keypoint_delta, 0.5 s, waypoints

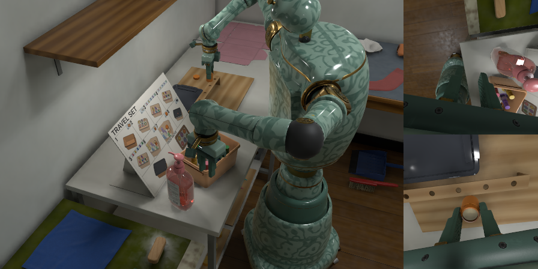R 22 971 1636, 1 100 0, 27 0 96, 30. L 2 862 894, 1 100 0, -72 1 69, 28. Base. Camera 1898, -1 63 78, 100 2 0

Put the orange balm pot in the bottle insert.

R461500390506500528490500472 L500500500501500500500500499 B500500500
